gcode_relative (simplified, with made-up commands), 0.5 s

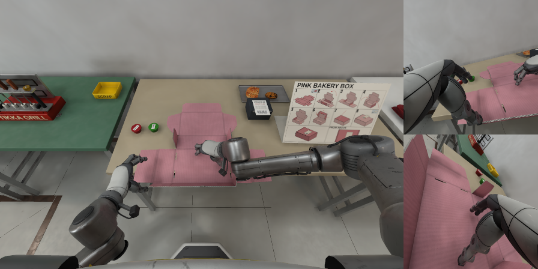R 532 -31 32, 15 -4 -99, 55 83 5, 104, tips 9 -10 133, 26 113 135, 7 113 135, -11 44 71. L 403 209 145, 45 -30 -84, -89 -24 -39, 88, tips 10 1 134, 25 -105 136, 7 -103 136, -11 -44 71. Base. Head 0 52. Camera 129 1 730, 62 0 -79, 0 -100 0

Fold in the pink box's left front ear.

T1 G91 G1 X10.7 Y-1.1 Z-1.1 A-3.5 B-3.2 C19.4 S103.4
T2 G91 G1 X-12.2 Y-16.2 Z-63.9 A11.9 B-9.7 C-9.1 S83.8
T2 M100 (thumb) 0.5 -3.2 -0.2
T2 M100 (index) 0.0 5.0 -0.4
T2 M100 (middle) 0.0 2.4 0.0
T2 M100 (ring) 0.0 0.0 1.2
